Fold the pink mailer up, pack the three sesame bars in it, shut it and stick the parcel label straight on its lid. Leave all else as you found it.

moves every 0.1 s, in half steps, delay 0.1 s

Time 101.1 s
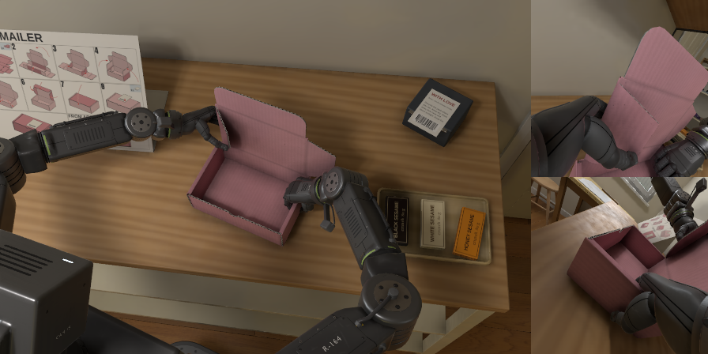C563 R502786371500600500409500541003t511533603i517549604m504549604r490549601l477549591e535717295 L466753403579541455450500413037t512493604i518443605m504443606r490443603l477441592e356719368

Lt501489499i500504499m500502499r500506500l500506500
Lt503470494i500511496m500505497
Lt505455485i499519492m500509495r500507498
Lt505460484i499521491m500512495r501509496
Lt503472486i499522490m501515495r500507498l500501500
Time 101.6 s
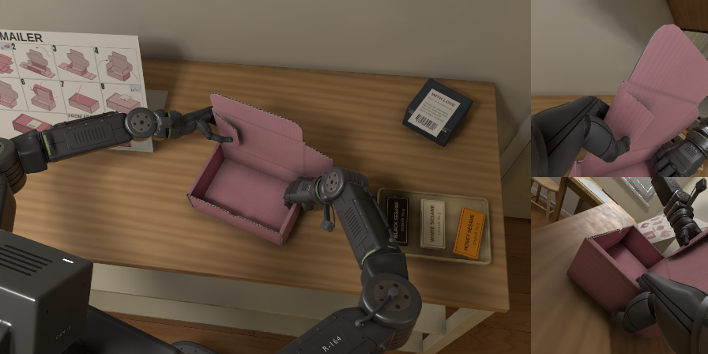C563 R502786371500600500409500541003t511533603i517549604m504549604r490549601l477549591e535717295 L467753403579541455450500413004t514467600i517451603m503450603r490450602l477447592e356719368

Li500524489m501516495r500504499l500507500
Lt503475486i501525488m501516494l500508500
Lt503472484i499526487m499517492r501504498l500509500
Lt502477489i499521490m500514494
Lr500503499l501503499
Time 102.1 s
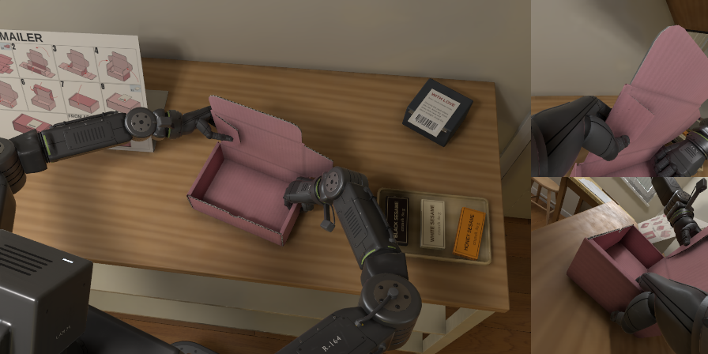C563 R502786371500600500409500541003t511533603i517548604m504549604r490549601l477549591e535717295 L466753403579541455450500413003t513470602i517455604m503455604r490453601l476455592e356719368

Lt503472485i499522488m501514493l502504499
Lt504468481i499523486m504515491
R502504496502502496500t501520491i500489495m500495498r500497499 L499502502t502482492i500512494m502507496r500501500l501501500
R500494496504504491500t500501500i500499500m500499500r500499500l500499500 L499502508t499500500i499500500m498501500r501500500l500499500
R500488496507506490500t500499500i500501500m500501500r500501500l500501500 L495502511t500501500i499499500m498499500r500499500l499498500
